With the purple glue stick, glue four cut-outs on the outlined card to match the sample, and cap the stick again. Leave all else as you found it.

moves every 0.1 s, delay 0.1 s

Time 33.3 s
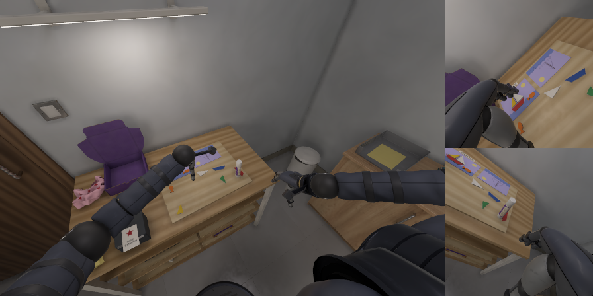C545 R562651335500600500469500595096t515488623i521606624m504606625r487607622l472604602e629558280 L465648364500600500531500405096t515512623i521394624m504394625r487393622l472396602e423606276

hold
B500500497
B500500489
B500500477
R501500499 B500500464
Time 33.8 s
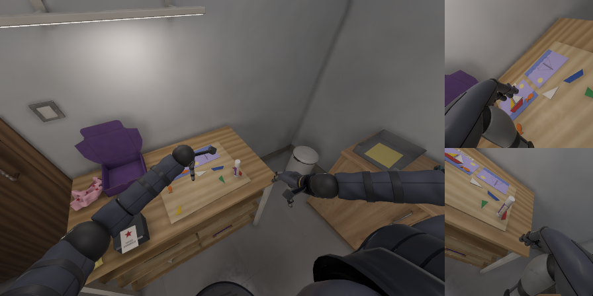C545 R562651335500600500469500595096t515488623i521606624m504606625r487607622l472604602e630558280 L465648364500600500531500405096t515512623i521394624m504394625r487393622l472396602e423606276

R502500499 L502499500 B500500454
L503499500 B500500445
B500500438
B500500431
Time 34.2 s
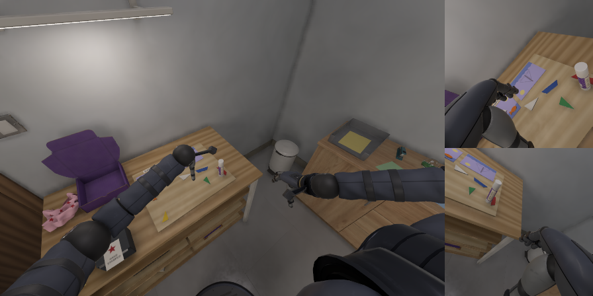C545 R562651335500600500469500595096t515488623i521606624m504606625r487607622l472604602e628556284 L465648364500600500531500405096t515512623i521394624m504394625r487393622l472396602e421606275

R501500499 B500500426
B500500422
L501500500 B500500420
B500500420
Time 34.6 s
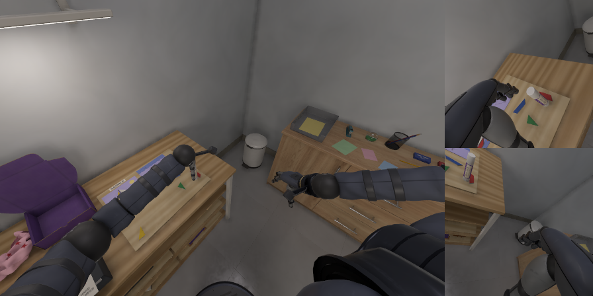C545 R562651335500600500469500595096t515488623i521606624m504606625r487607622l472604602e627555285 L465648364500600500531500405096t515512623i521394624m504394625r487393622l472396602e421606274

B500500422
B500500426
B500500431
B500500438
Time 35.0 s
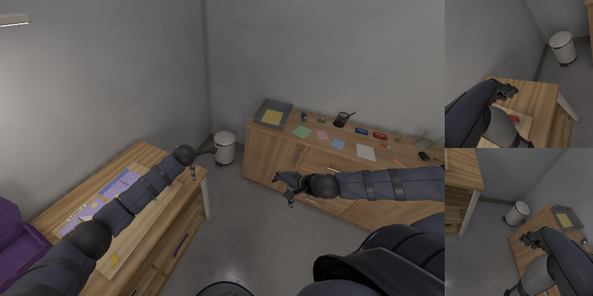C545 R562651335500600500469500595096t515488623i521606624m504606625r487607622l472604602e627555285 L465648364500600500531500405096t515512623i521394624m504394625r487393622l472396602e421606275

R499499500 L498500499 B500500447
B500500456
B500500466
R498500500 B500500477
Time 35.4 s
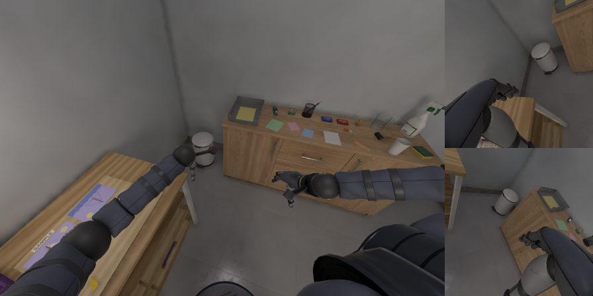C545 R562651335500600500469500595096t515488623i521606624m504606625r487607622l472604602e628555282 L465648364500600500531500405096t515512623i521394624m504394625r487393622l472396602e423606277

L498500500 B500500489
B504500498
B514500501
R498500502 B527500501
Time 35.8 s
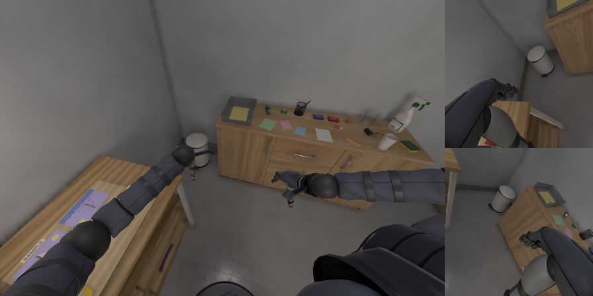C545 R562651335500600500469500595096t515488623i521606624m504606625r487607622l472604602e629557281 L465648364500600500531500405096t515512623i521394624m504394625r487393622l472396602e422606277

B539500500
B549500500
B557500500
L499501501 B562500500
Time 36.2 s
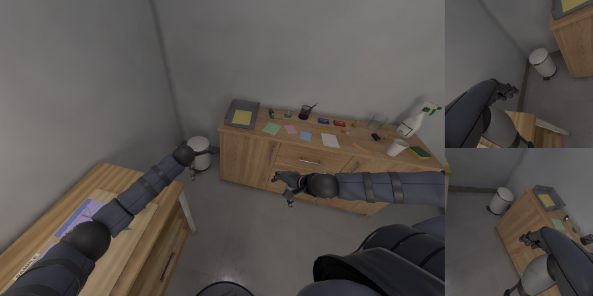C545 R561651335500600500469500595096t515488623i521606624m504606625r487607622l472604602e630559277 L465648364500600500531500405096t515512623i521394624m504394625r487393622l472396602e423606274

B564500500
B564500500
B561500500
B555500500
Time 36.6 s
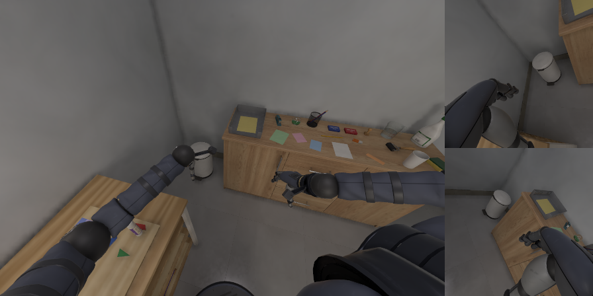C545 R562651335500600500469500595096t515488623i521606624m504606625r487607622l472604602e630559279 L465648364500600500531500405096t515512623i521394624m504394625r487393622l472396602e423606276

B547500500
B537500500
B526500499
B513500500
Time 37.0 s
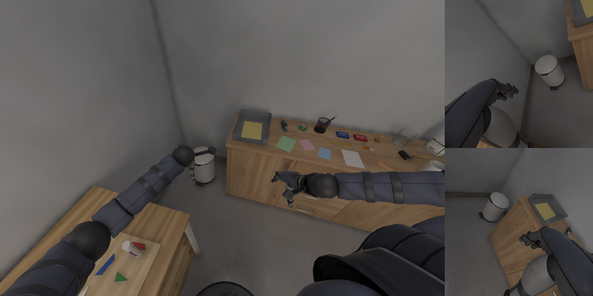C545 R562651334500600499469500595096t515488623i521606624m504606625r487607622l472604602e630559278 L465649363500600499531499405096t515512623i521394624m504394625r487393622l472396602e423606275

B503500502
B499500509
B499500518
B500500528
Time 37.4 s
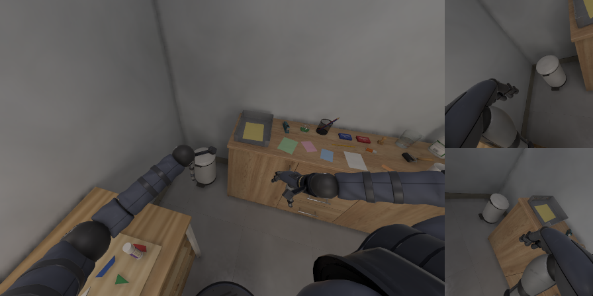C545 R561651335500600500469500595096t515488623i521606624m504606625r487607622l472604602e629559279 L465648364500600500531500405096t515512623i521394624m504394625r487393622l472396602e422606278

L497502502 B500500535
R498500502 B500500543
B500500550
B500500557
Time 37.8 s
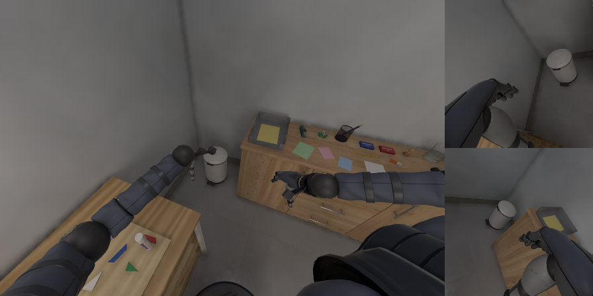C545 R562651335500600500469500595096t515488623i521606624m504606625r487607622l472604602e631559276 L465648364500600500531500405096t515512623i521394624m504394625r487393622l472396602e424606277

R499499499 L499499498 B500500562
B500500568
B500500573
B500500577
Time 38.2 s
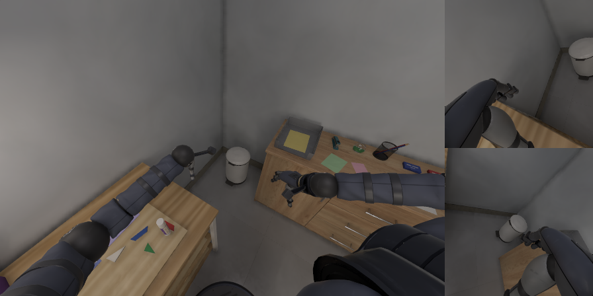C545 R561651335500600500469500595096t515488623i521606624m504606625r487607622l472604602e631561275 L464648364500600500531500405096t515512623i521394624m504394625r487393622l472396602e424606279

R499500499 B500500580
L499499499 B500500582
B500500584
B500500584
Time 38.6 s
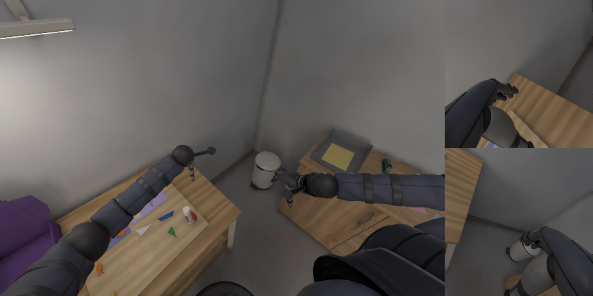C545 R561651335500600500469500595096t515488623i521606624m504606625r487607622l472604602e632562274 L464648364500600500531500405096t515512623i521394624m504394625r487393622l472396602e424606279

B500500584
B500500583
B500500581
B500500578
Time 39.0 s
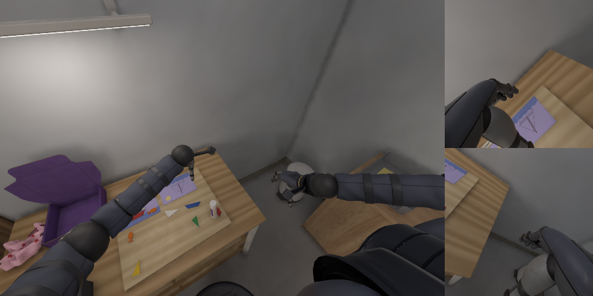C545 R561651335500600500469500595096t515488623i521606624m504606625r487607622l472604602e632561274 L464648364500600500531500405096t515512623i521394624m504394625r487393622l472396602e424606278

B500500574
B500500569
L501500500 B500500564
B500500558
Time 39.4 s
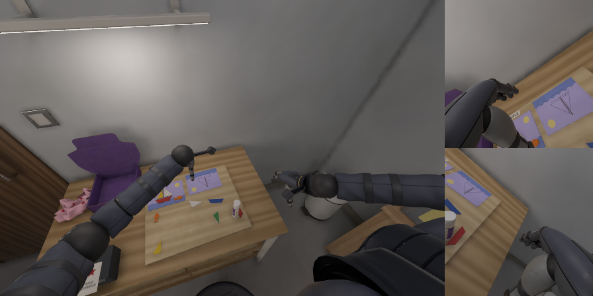C545 R561651335500600500469500595096t515488623i521606624m504606625r487607622l472604602e632561275 L464648364500600500531500405096t515512623i521394624m504394625r487393622l472396602e424606278

B500500551
B500500544
B500500536
R501500500 L501499500 B500500528
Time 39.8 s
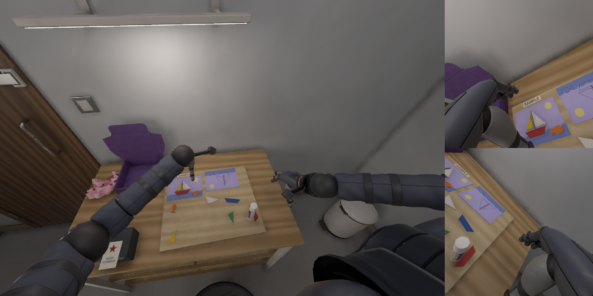C545 R561651335500600500469500595096t515488623i521606624m504606625r487607622l472604602e630561278 L464648364500600500531500405096t515512623i521394624m504394625r487393622l472396602e422606276

B500500520
R501500499 L502500500 B500500512
R501500499
R501500499
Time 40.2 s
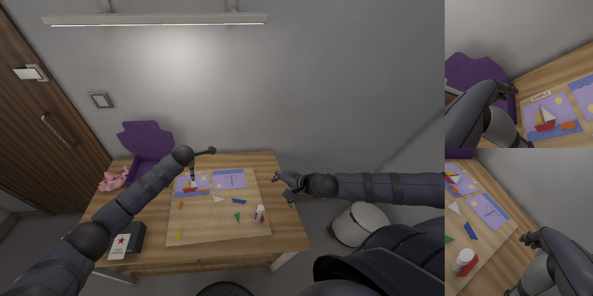C545 R562651335500600500469500595096t515488623i521606624m504606625r487607622l472604602e630560278 L465648364500600500531500405096t515512623i521394624m504394625r487393622l472396602e423606276

hold
hold
hold
hold
R500499500e497491508
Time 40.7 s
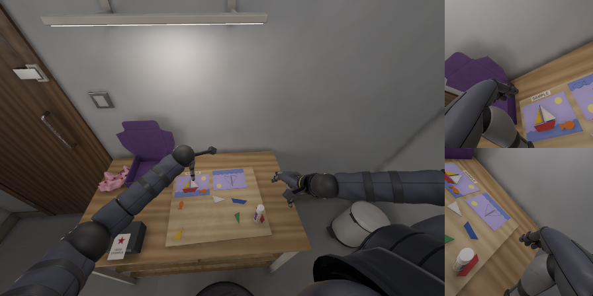C545 R562651335500600500469500595096t515488623i521606624m504606625r487607622l472604602e629558280 L465648364500600500531500405096t515512623i521394624m504394625r487393622l472396602e423606276

Re495485513 L500499500e499503501
Re494485513 Le499505502
Re494487511 Le499506502
Re494488510 Le498507502
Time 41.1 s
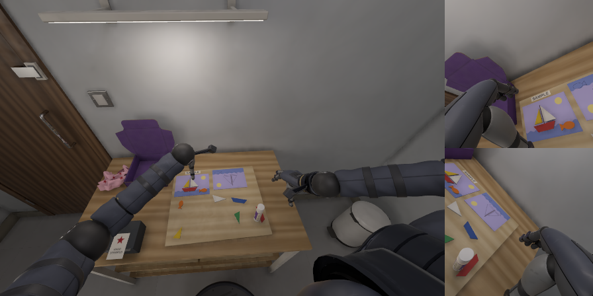C545 R562648335500600500469500595096t515488623i521606624m504606625r487607622l472604602e628552284 L465646364500600500531500405096t515512623i521394624m504394625r487393622l472396602e422605277

R500499500e494489508 Le498509503
Re493490506 Le498510503
Re493491504 Le498511504
Re493491502 Le498512504
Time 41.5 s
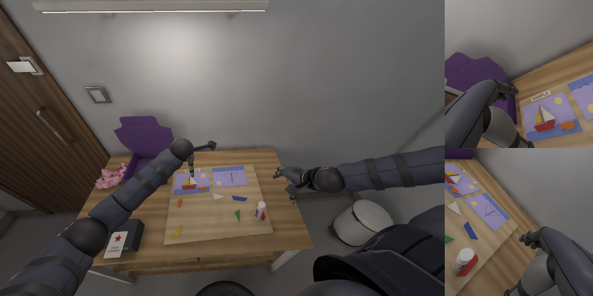C545 R562642335500600500469500595096t515488623i521606624m504606625r487607622l472604602e625541287 L465640364500600500531500405096t515512623i521394624m504394625r487393622l472396602e422603278

Re492492501 Le498513505
Re491492499 Le499513505
Re491492498 Le499513505
Re491493496 Le499512505
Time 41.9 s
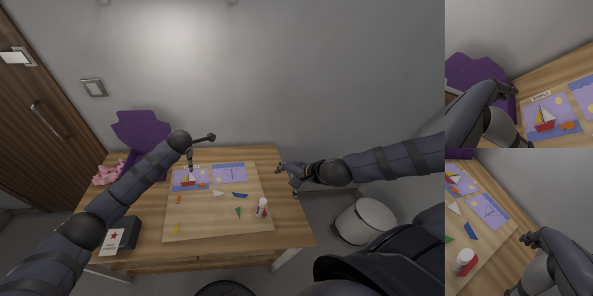C545 R562635335500600500469500595096t515488623i521606624m504606625r487607622l472604602e622531287 L465632364500600500531500405096t515512623i521394624m504394625r487393622l472396602e421601280

Re491494495 Le499512505
Re490495494 L500499500e500512505
Re490495493 Le500512505
Re489495492 Le500511505
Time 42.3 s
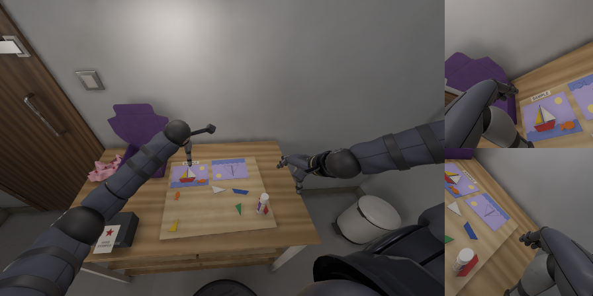C545 R562625335500600500469500595096t515488623i521606624m504606625r487607622l472604602e618518285 L465623364500600500531500405096t515512623i521394624m504394625r487393622l472396602e421596282

Re488495491 Le500511505
Re487496490 Le500511505
Re487496489 Le500511506
Re486497488 Le500511505
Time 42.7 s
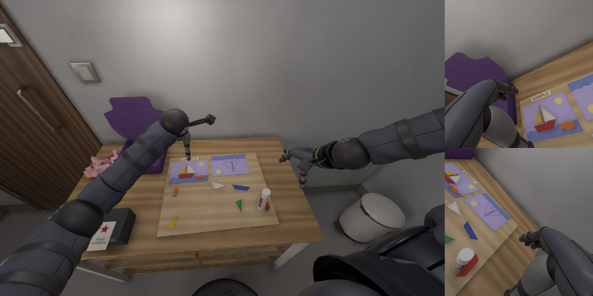C545 R562616335500600500469500595096t515488623i521606624m504606625r487607622l472604602e613508282 L465614364500600500531500405096t515512623i521394624m504394625r487393622l472396602e421592284

Re484497488 L500500500e501511505
Re486497490 Le501509504
R500500500e489498492 Le500507504
Re491500494 Le500505503
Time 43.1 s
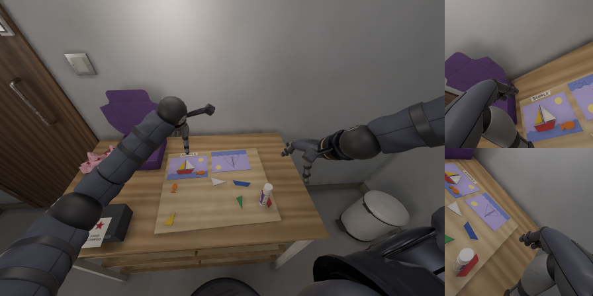C545 R562608335500600500469500595096t515488623i521606624m504606625r487607622l472604602e607499277 L465606364500600500531500405096t515512623i521394624m504394625r487393622l472396602e421589287

L500501499
Re495500497 Le500503501
R500501500
hold
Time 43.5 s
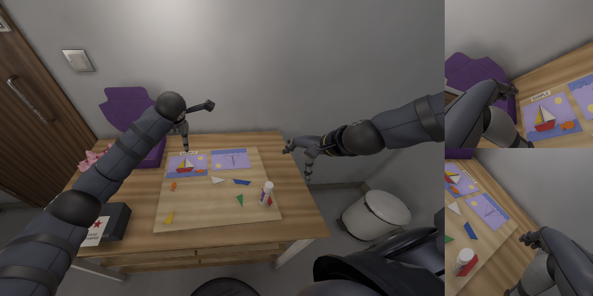C545 R562605335500600500469500595096t515488623i521606624m504606625r487607622l472604602e604495275 L465603364500600500531500405096t515512623i521394624m504394625r487393622l472396602e421587287

R500500500
hold
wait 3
R500500502501500500500
R500500505502499499500
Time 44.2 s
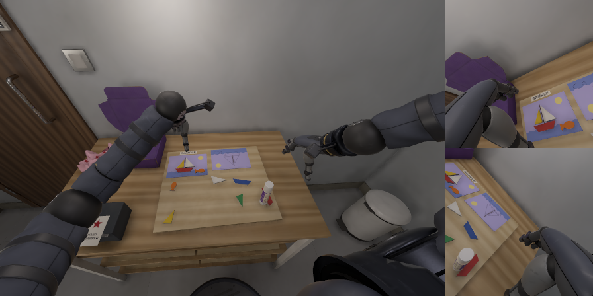C545 R562605335500600500469500595096t515488623i521606624m504606625r487607622l472604602e604495275 L465603364500600500531500405096t515512623i521394624m504394625r487393622l472396602e421588288

R500501507504499499500e511511499
R501501509505499499500e518518498
R501501511505498498500e521522499
R502501513505498497500e522525501
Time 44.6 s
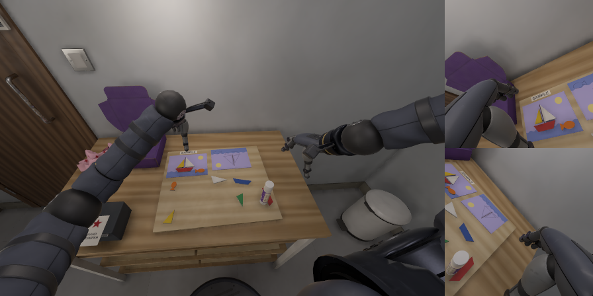C545 R562605338501600505467496594096t515488623i521606624m504606625r487607622l472604602e608499274 L465602364500600500531500405096t515512623i521394624m504394625r487393622l472396602e421587288

R501503514506498497500e524531502
R501504515506498496500e525536502
R500505514505498495500e525541503
R499507512503497495500e524545504
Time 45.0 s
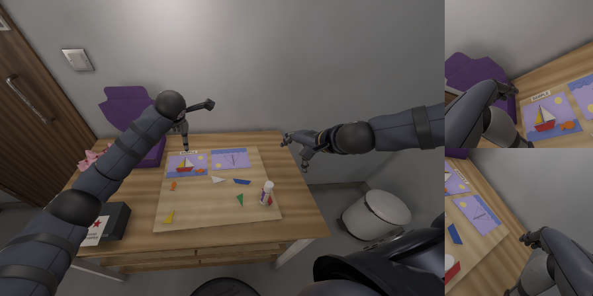C545 R563606344506599513464490593096t515488623i521606624m504606625r487607622l472604602e618512275 L465602364500600500531500405096t515512623i521394624m504394625r487393622l472396602e421587288

R498508511502496495500e521549505
R496510509500496494500e518553506
R493511506499495494500e514557507
R488509505498494496500e509559508
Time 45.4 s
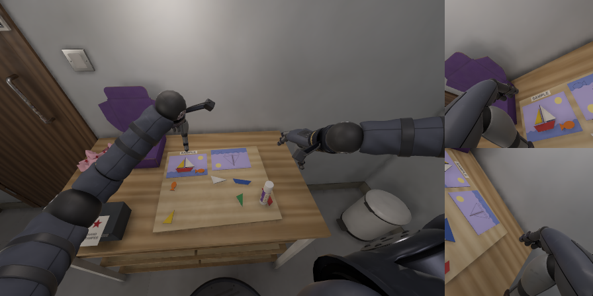C545 R562609349513598516459490591096t515488623i521606624m504606625r487607622l472604602e627532277 L465602364500600500531500405096t515512623i521394624m504394625r487393622l472396602e421588288

R483506505496493498500
R479505504495492500500
R477504501495490501500
R475503499494488501500
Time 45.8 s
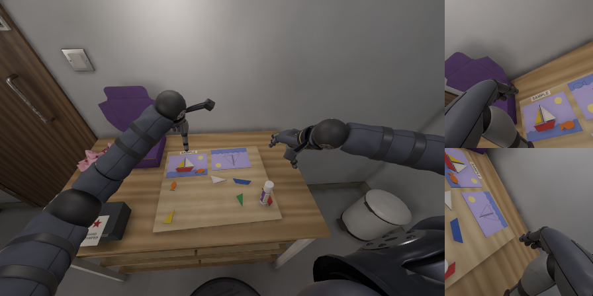C545 R557612351515598513451496587096t515488623i521606624m504606625r487607622l472604602e629557281 L465602364500600500531500405096t515512623i521394624m504394625r487393622l472396602e421587288

R474501497494487501500e484552514
R473501495494486502500e480550513 L500500500
R473500494495485503500e478544512
R474497493496485503500e478538511
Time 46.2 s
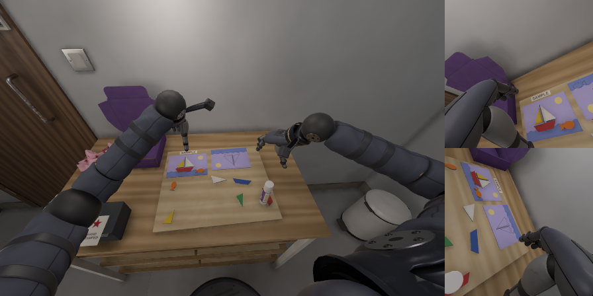C545 R546613350511599506436502577096t515488623i521606624m504606625r487607622l472604602e622579287 L465602364500600500531500405096t515512623i521394624m504394625r487393622l472396602e421587288

R476496492496485504500e477533511
R478496492497486504500e477528509
R480496493498487503500e479524508
R483496493498489503500e481519507
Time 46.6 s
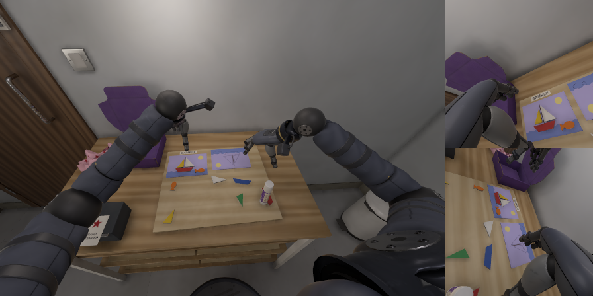C545 R534612346504600502419502559096t515488623i521606624m504606625r487607622l472604602e613594292 L465602364500600500531500405096t515512623i521394624m504394625r487393622l472396602e421587288

R487496495499491502500e485515506
R491497496499493502500e489510504
R495498497500496501500e493506502
R498499498500498501500
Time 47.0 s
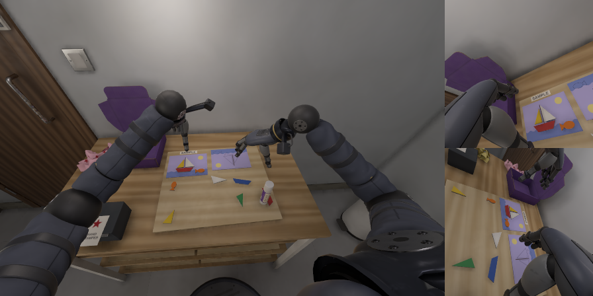C545 R528611344501600500412500547096t515488623i521606624m504606625r487607622l472604602e606600294 L465602364500600500531500405096t515512623i521394624m504394625r487393622l472396602e421587288

R499500499
hold
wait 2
Rm500497500
Ri498500500m500480498r500487501l500497502
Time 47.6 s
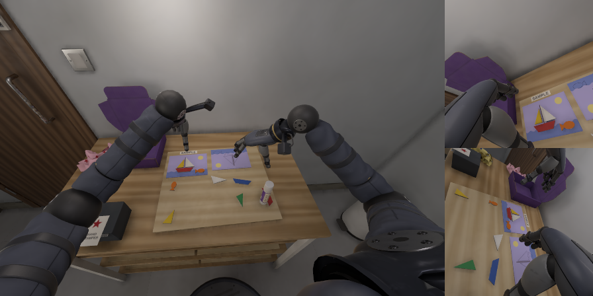C545 R527611344500600500411500545096t515488623i521606624m504606625r487607622l472604602e605601294 L465602364500600500531500405096t515512623i521394624m504394625r487393622l472396602e421587288

Ri496500500m500453483r500460494l502476507
Ri495500500m502445459r502440468l506444494
Rm503462455r503450451l507440465
Ri498500500m502486468r503477455l504464454
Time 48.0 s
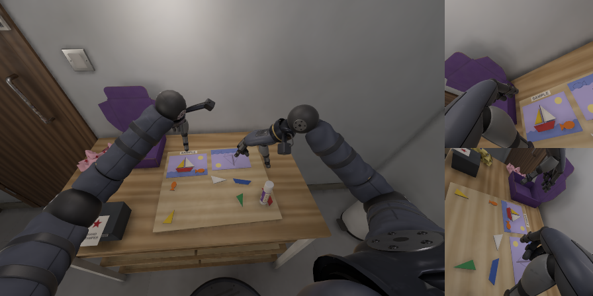C545 R527611344500600500411500545079t515488623i517606624m504558606r487563613l474574609e605601294 L465602364500600500531500405096t515512623i521394624m504394625r487393622l472396602e421587288

R500500500l501492468
Rl500501486
Rr500500497
Rl501500497 Lm500503500
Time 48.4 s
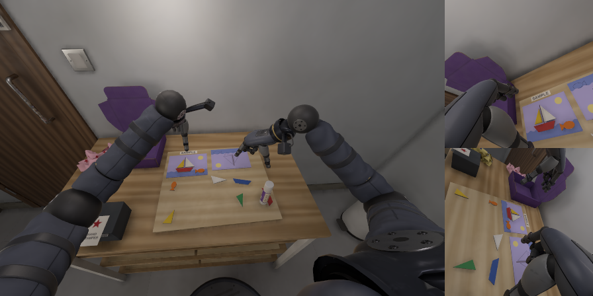C545 R527611344500600500411500545072t515488623i515605624m506544575r490540568l478539563e605601294 L465602364500600500531500405096t515512623i521394624m504394625r487393622l472396602e421587288

Li498500500m500520498r500513502l500503502
Li496500500m500547483r501546492l502524507
Li495500500m502555459r502561468l506556494
Lm502538455r502548450l507560465
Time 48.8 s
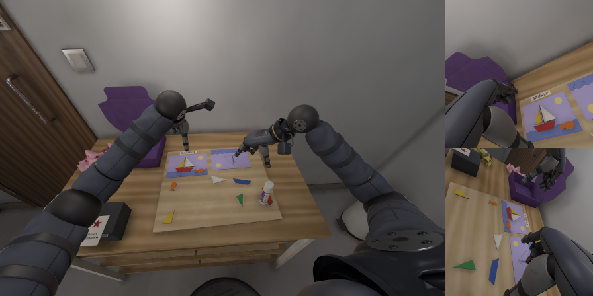C545 R527611344500600500411500545072t515488623i515606624m506544574r490540566l479539560e605601294 L465602364500600500531500405090t515512623i519394624m504419621r488413623l472403606e421587288

Li498500500m502514468r502520459l504536454
Ll501508468
Ll500499486
Rt500502500i500499500 Lt500499500i500502500r500499494l501499494
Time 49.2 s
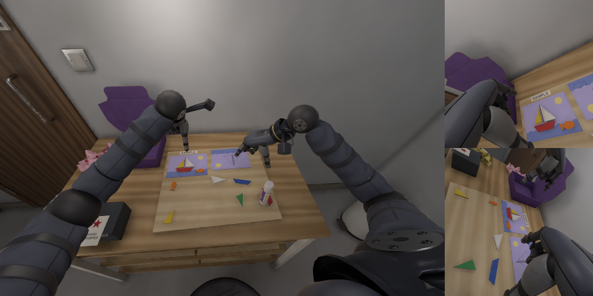C545 R527611344500600500411500545072t515488623i515606624m506544574r490540566l479539560e605601294 L465602364500600500531500405072t515512623i515395624m506456575r490460572l478462565e421587288

R497503501500495500500t500510501i500491501 L498500498500503500500t500490501i500510501
R492507502500489500500t500513501i500488501 L495501495500507500500t500486501i500513501e486499495
R484515504500478500500t500513498i500485495 L489503490500513500500t500485501i500515501r500500499e473498490
R476523506500467500500t500512493i500486489 L483505485500519500500t500487500i500514500e464501483
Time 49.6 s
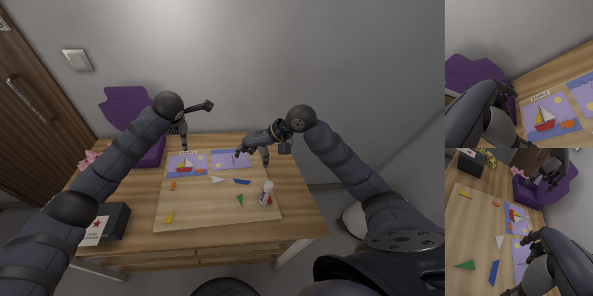C545 R526612344500600500408500538058t515497624i515597625m506544574r490540566l479539560e604602295 L464603363500600500527500404058t515503624i515404625m506456574r490459566l479461559e418588287

R472528507500461499500t500512485i500493492 L480506481500524499500t500487500i500513500e465508478
R470529507500458499500t500504494i500496492 L479506480500526499500t500487500i500512500e469513475
R470530507500457500500t500503493i500497494 L479506480500526500500t500488500i500512500e471511474
R471532507500457501500t500504498i500495498r500501499 L480506480500526500500t500490500i500512500
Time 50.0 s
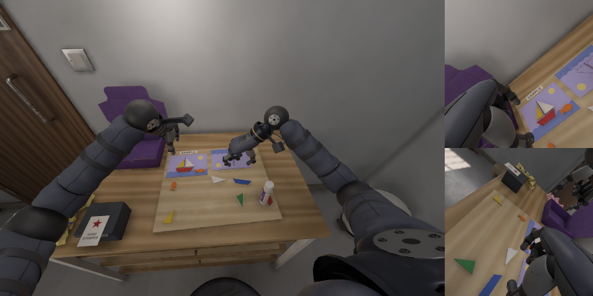C545 R515623347501600500401501485037t515512613i516583615m506544574r490540566l479539560e591605305 L457605356500600500494500400033t515487624i515422625m506456574r490460566l479461559e404590278

R471533508500457501500t500502496i500499499r500501500 L480506480499527500500t500491500i500505500
R471535508500457500500i500500499 L479506479499527500500t500496500i500504500
R471537507501459500500 L479505480500527500500t500497500
R473540507501461500500 L479506480500526499500i500503499
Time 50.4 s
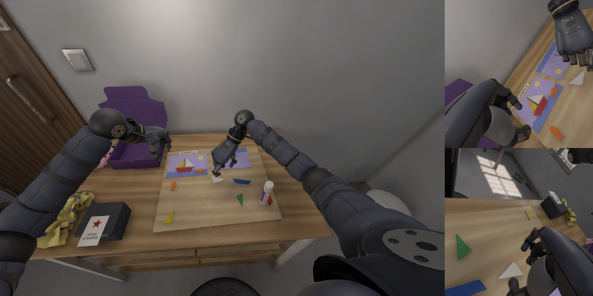C545 R504636350500600499424500435033t515514610i516579611m506544574r490540566l479539560e569603316 L449607348500600500461500408017t515476625i516431625m506456574r490460566l479461559e393592268

R480535506501469500500 L479506480500526500500t501485496i502515496m500500498r500500498l500500499
R487526504500480500500 L479505480500527500500t500497500i500502500m499500500r500501500l500500501
R495515502500490501500 L481506480499526500500t501487496i501511497m500500498r500500498l500500499
R499506500 L482506481499525500500t499506502i498493502m500500501r500500501l500500501
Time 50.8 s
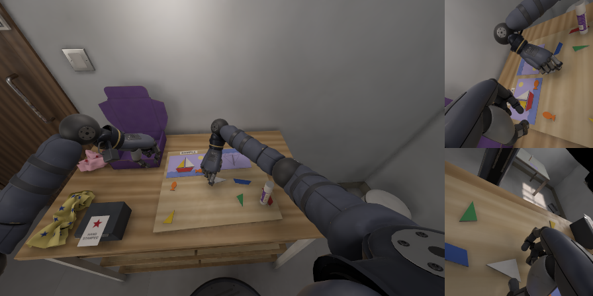C545 R494651353501600499465500406034t515513609i516580610m506544574r490541566l479539560e549599320 L440610340500600501429500430004t516468623i517441623m506456573r490460565l479461559e386592259

L485504485500520500500
R500500500501500500500 L489502490500514500500t499508502
L495501494500508500500
hold
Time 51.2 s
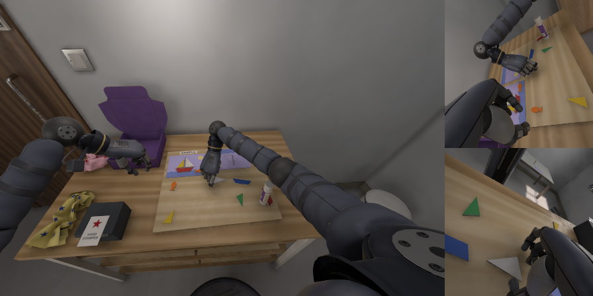C545 R493654353500600500471500404034t515513609i516580610m506544574r490541566l479539560e547599320 L432612332500600500409501458011t515472624i515435625m506456574r490460566l479461560e383591256

L500500500i500499500
hold
Rt500501499i500499498 L500500500t500501500i500498500
R500504499t501505497i501495497 Lt500505500i500494500
R499510499t501506497
